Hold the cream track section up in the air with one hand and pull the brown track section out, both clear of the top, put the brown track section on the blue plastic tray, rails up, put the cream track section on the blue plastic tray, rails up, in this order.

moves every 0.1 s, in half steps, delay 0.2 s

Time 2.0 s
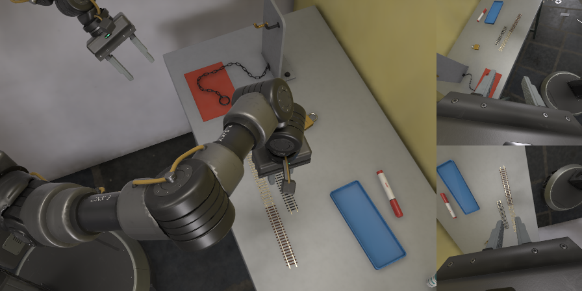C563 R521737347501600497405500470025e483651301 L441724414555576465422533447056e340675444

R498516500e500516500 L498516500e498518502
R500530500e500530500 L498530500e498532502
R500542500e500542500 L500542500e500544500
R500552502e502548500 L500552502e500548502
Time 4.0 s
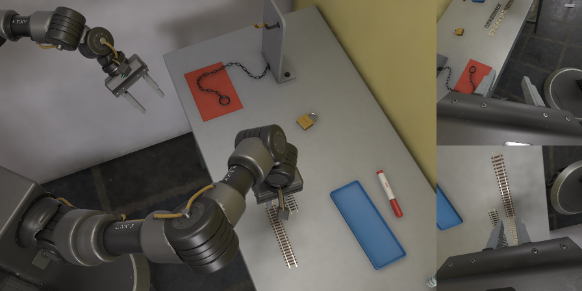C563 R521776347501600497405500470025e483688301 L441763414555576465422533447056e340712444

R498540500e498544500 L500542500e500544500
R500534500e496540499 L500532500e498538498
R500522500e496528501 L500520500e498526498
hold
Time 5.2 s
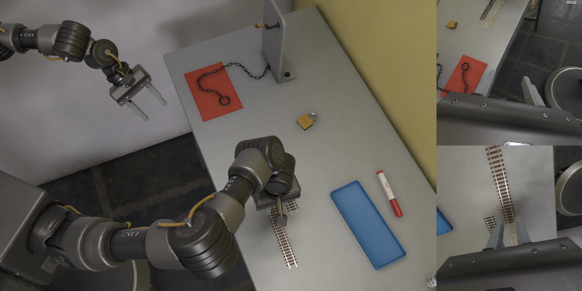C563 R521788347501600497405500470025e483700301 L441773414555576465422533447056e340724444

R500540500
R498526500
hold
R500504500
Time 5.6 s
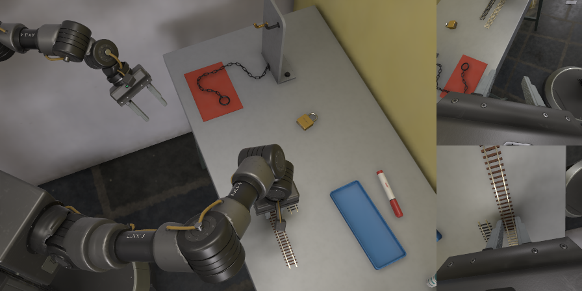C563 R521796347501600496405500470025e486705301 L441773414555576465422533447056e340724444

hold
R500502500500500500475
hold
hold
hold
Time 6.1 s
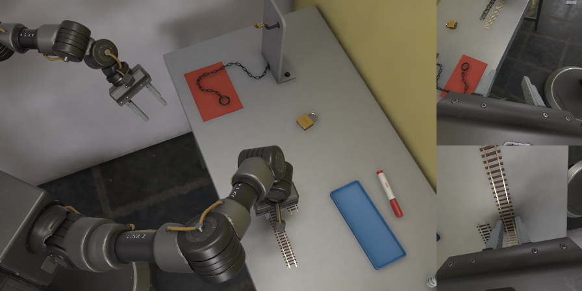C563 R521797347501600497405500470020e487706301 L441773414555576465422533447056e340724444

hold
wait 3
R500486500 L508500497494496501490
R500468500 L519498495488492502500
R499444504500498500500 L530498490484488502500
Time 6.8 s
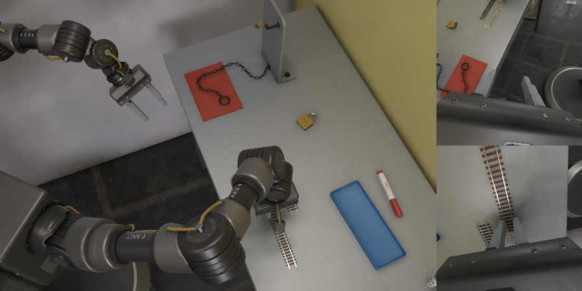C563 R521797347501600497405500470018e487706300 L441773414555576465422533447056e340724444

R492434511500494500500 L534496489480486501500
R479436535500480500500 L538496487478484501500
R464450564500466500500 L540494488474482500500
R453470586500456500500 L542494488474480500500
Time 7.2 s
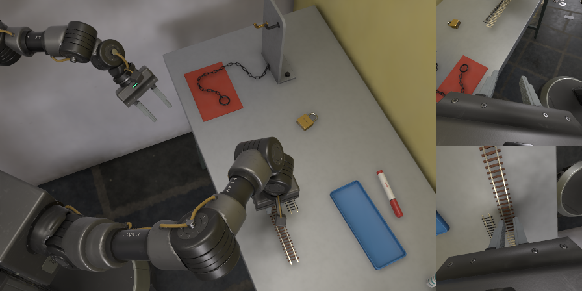C563 R520787348501600497405500468018e484701301 L447773413557572461426525438046e343727442

R448484595500452500500 L542496488474480500500
R445494597500450502500 L540494488474480498500
R445496597500448502500 L538496487474480496500
R448496589502452500500 L534496489478482497500
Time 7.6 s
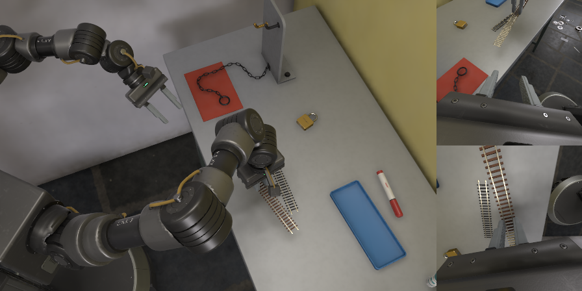C563 R511782364503600497418500442018e480694311 L455772410562565456434513426046e348732440

R454494580502458500500e496498552 L530498490480484497500
R462496563502466500500e506512539 L525496492484486496500
R472498551502474500500e510516532 L521496493488488496500
R483500530500484500500e505510519 L513498496
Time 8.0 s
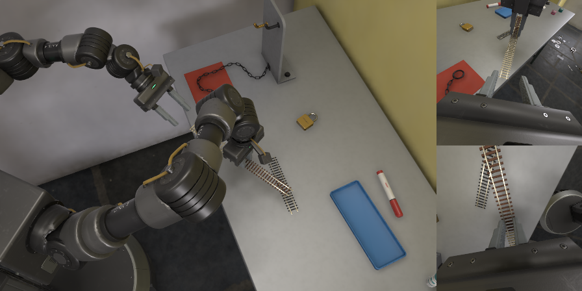C563 R502781380503600498439500421018e478691324 L461771408568557455444502417046e351738439

hold
R498498502
L498500498498500500500
L500500500
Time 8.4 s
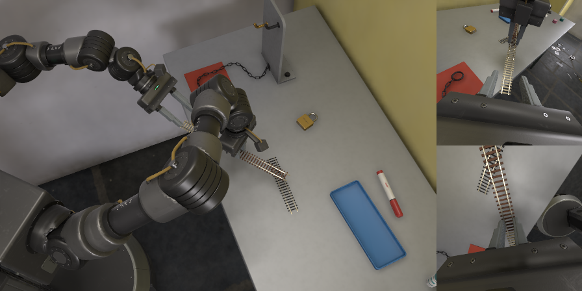C563 R499781385503600498447500415018e479693328 L464771408571555456447500415046e352740439

hold
hold
hold
hold
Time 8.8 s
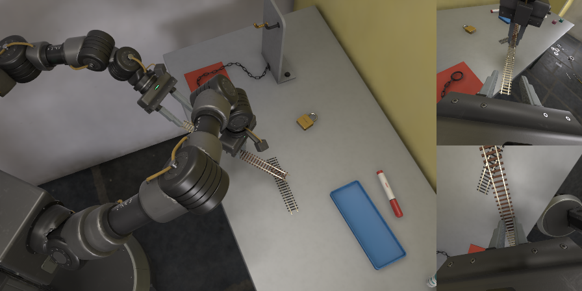C563 R499781385503600498447500415018e479693329 L464771408571555455447499415046e351741439

hold
L500518500499500496500
L500536500497500493500
L498552500497500493500
L498550500497500495500
L498540500
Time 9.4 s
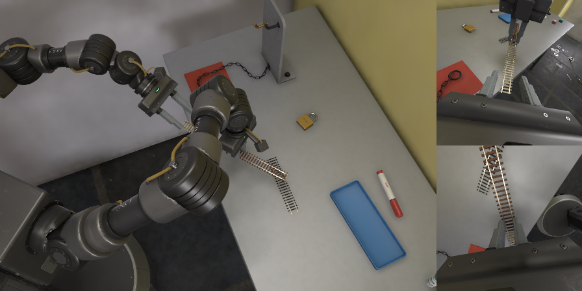C563 R499781385503600498447500415018e479693328 L464775408572552455447500415046e351744440

L500526500
L500512500
hold
hold
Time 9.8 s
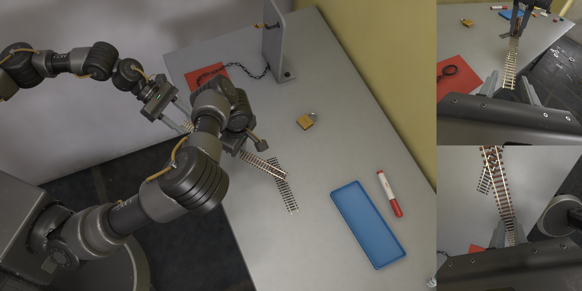C563 R499781385503600498447500415018e479693328 L464782408573551454447499415046e350751441

L500500500500500498460
L500500500500500498460
L500500500500500500460
L498498500500500500471
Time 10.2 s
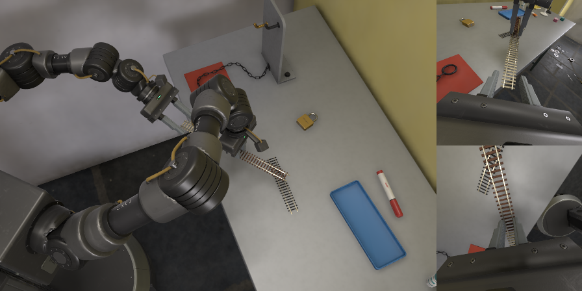C563 R499781385503600498447500415018e479693328 L464782408573550454447500415029e350751442

hold
hold
hold
hold
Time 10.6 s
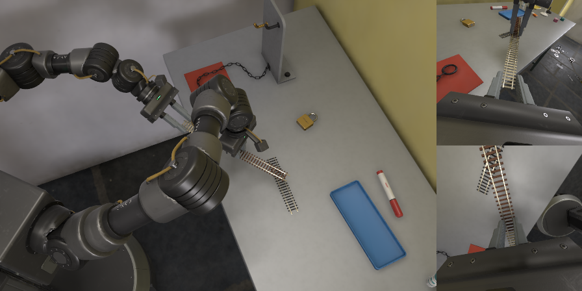C563 R499781385503600498447500415018e479693328 L464782408573550454447500415028e350751442

R505500497 L500500500
R509498493
R516498490
R518498488
R525500483
R529500482
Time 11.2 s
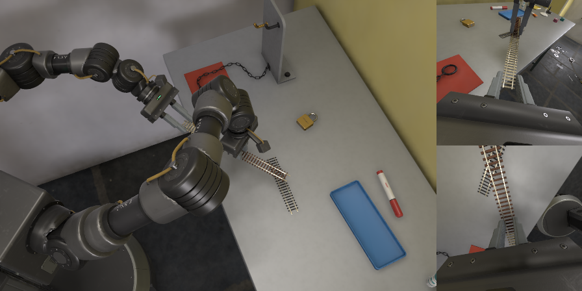C563 R501780384503600498447500415018e479693328 L464782408573550454447500415028e350751442

R522500485
R511498494
hold
hold
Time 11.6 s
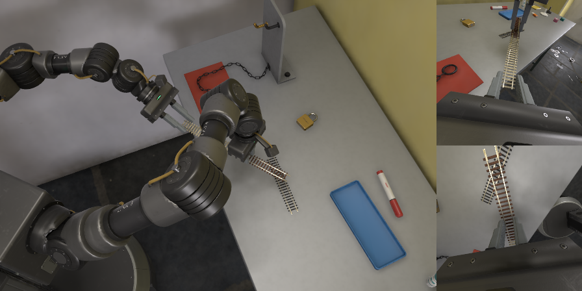C563 R505781381503600498447500415018e480694326 L464782408573550454447500415028e350751442

hold
R526502490502506498500 L501498496
R554506478504512499500 L501498492502500502500
R584508466505518497500 L502498486502500502500
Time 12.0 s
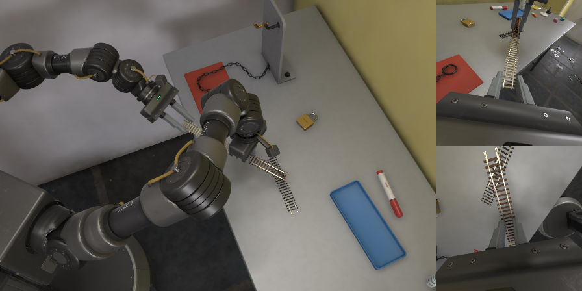C563 R506780381503600498447500415018e480694326 L464782408573550454447500415028e350751442

R601510462505524495500 L503500482502500502500
R609510459505526493500 L501500480
R611510460505528493500 L501500482500502502500
R595508461505522495500 L504498486500498502500
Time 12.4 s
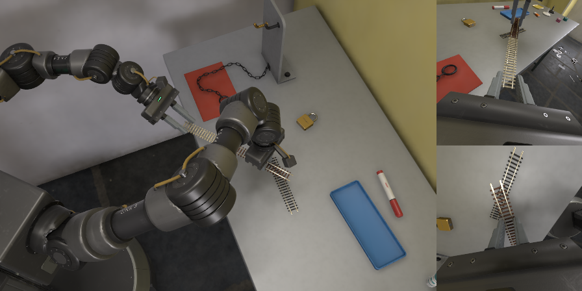C563 R519782376504600500440502420011e482697324 L464782406574552456449500414029e350751441

R558504476503514496500
hold
hold
R498494502500500500500
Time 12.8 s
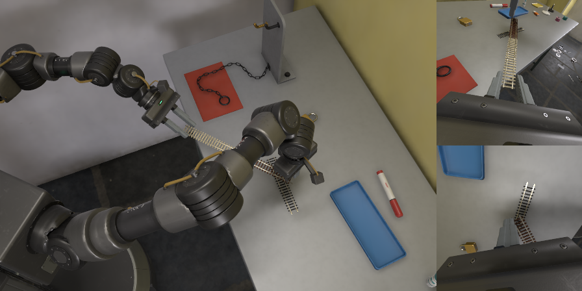C563 R536783369507600502429506430000e485702325 L465782403573553456449499414029e352750440

R498478500
R492460503500498500540
R463454515500490502540
R429464528499482506540
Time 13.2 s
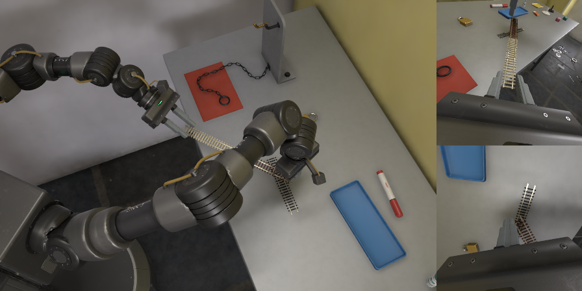C563 R537781369507600502428506430000e484700325 L465782403573552456449500414029e352750440

R403480538499476508532
R397490542499474508500
R395494543499472508500
R399494540499474508500
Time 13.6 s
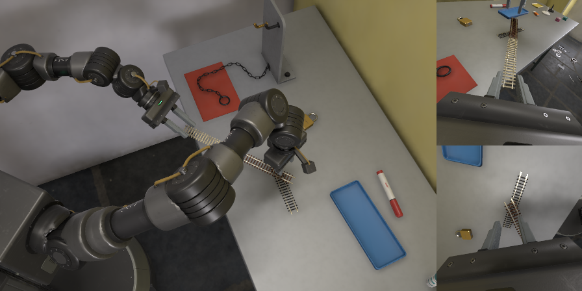C563 R523775374504600502437504422047e480695324 L465782403573552456449500414029e352750440

R412494534499478508500
R431496526499484506500
R461498515499490504500
R485500508
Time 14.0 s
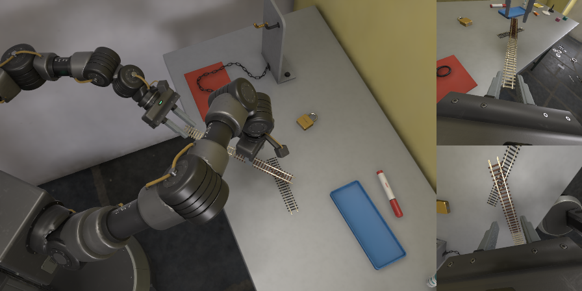C563 R506774381499600501450501413047e478692324 L465782403573552456449500414029e352750440

hold
hold
hold
hold
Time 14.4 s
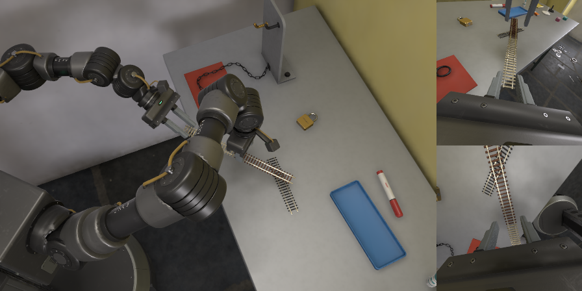C563 R502774383498600501453500412047e478691325 L465782403573552456449500414029e352750440

hold
R505514497500500502500
R507530495
R509544493502500502500
R507544497502500502500
R502534498
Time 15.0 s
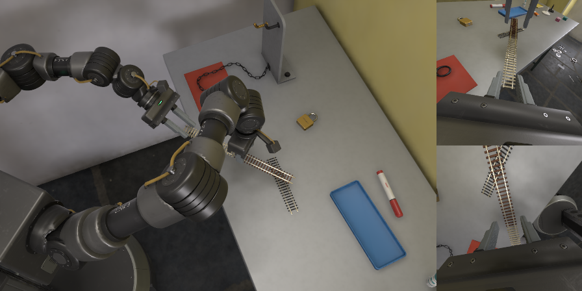C563 R503776382497600501453499412047e479693325 L465782403573552456449500414029e352750440

R500522500
R498510500
hold
R500500500
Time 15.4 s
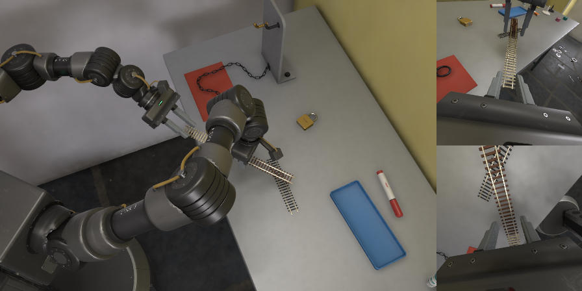C563 R504783382496600502453499412047e482697324 L465782403573552456449500414029e352750440

R500500500500502500460
R500500500500500500460
R500500500500500500460
hold
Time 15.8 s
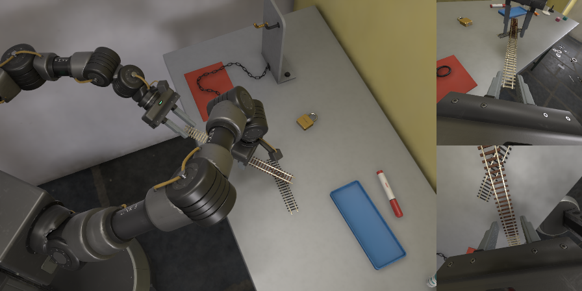C563 R504784382496600502453500412047e482697324 L465782403573552456449500414029e352750440

hold
hold
R498498500500500500464
hold
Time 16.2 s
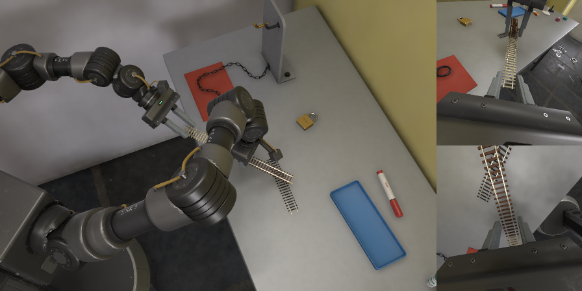C563 R504784382496600502453500412029e482697324 L465782403573552456449500414029e352750440

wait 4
R502500498
R507500497
R511500494
R515500492
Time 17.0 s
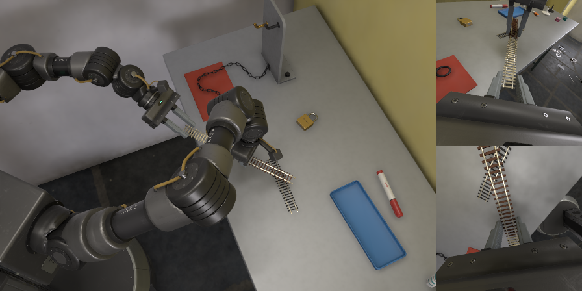C563 R504784382496600502453500412028e482697324 L465782403573552456449500414029e352750440

R520500487
R527500484
R531500482
R526498488
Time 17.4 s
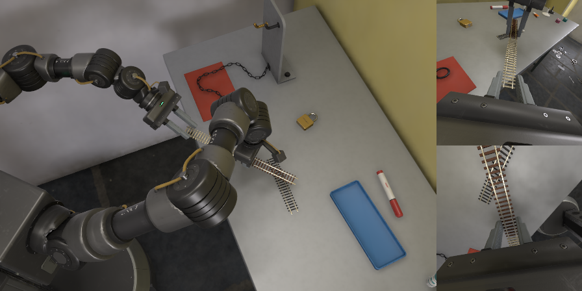C563 R507784380496600502453500412028e482697324 L466782403574552457449499414029e352751439

R518498490
hold
R500500498
hold
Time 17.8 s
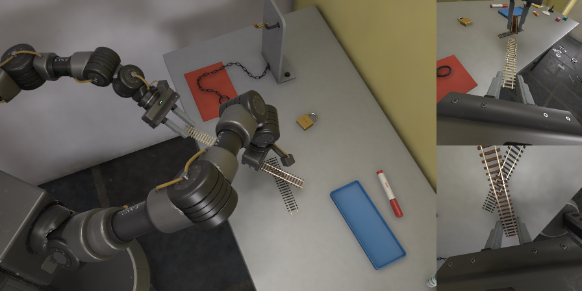C563 R511784378496600502452500412028e483698323 L465782403573552456449500414029e352750440

hold
hold
R524502489500508500500
R550502477500516498500
R578506465500524498500
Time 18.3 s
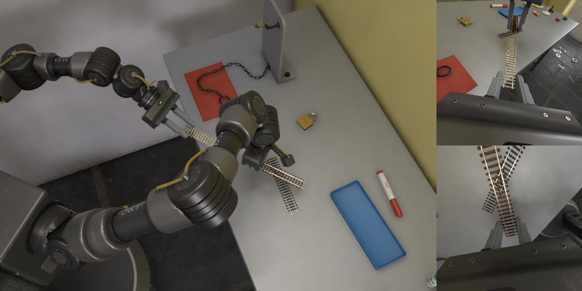C563 R512784378496600502451500413028e483698323 L465782403573552456449500414029e352750440

R593506459500528498500
R602508454500530498500
R604506453501532496500
R604506453501532496500
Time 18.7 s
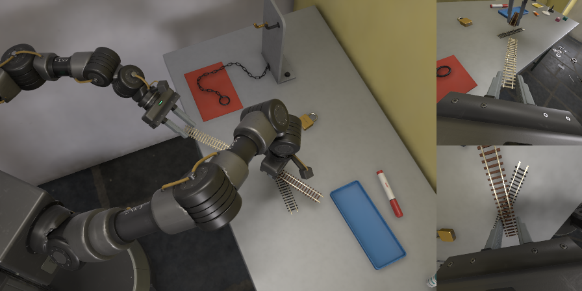C563 R526785371497600503439500421028e485701323 L465782403573552456449500414029e352750440

R604506453501532496500
R606508453501532496500
R606508453501532496500
R604508455501532496500
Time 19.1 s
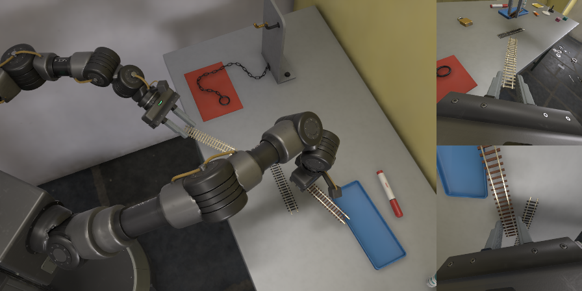C563 R546786362499600504424501435028e488707329 L465782403573552456449500414029e352750440

R599506458501530496500e527600548
R584506466501524496500e525594522
R565504471500520498500e522586499
R537502481500512498500
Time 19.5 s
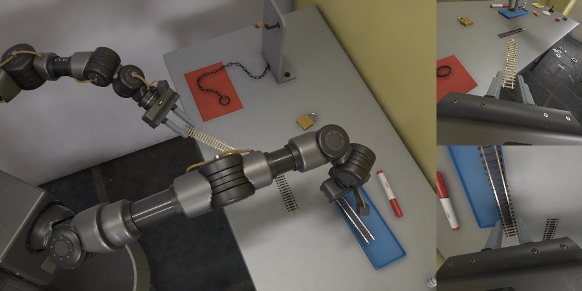C563 R567788353501600504412503453028e494727341 L465782403573552456449500414029e352750440

hold
hold
hold
hold
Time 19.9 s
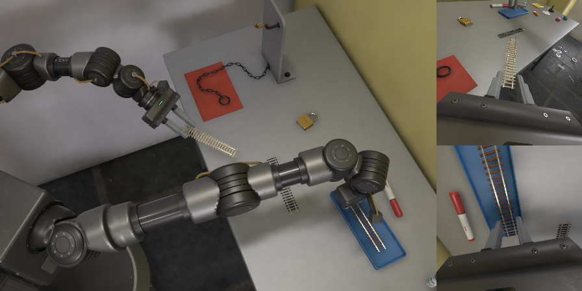C563 R572788351502600504409504458028e496734340 L465782403573552456449500414029e352750440

hold
R500524500e501496494
R500544500e502494488
R500546500e502494488
R502530500e501494490
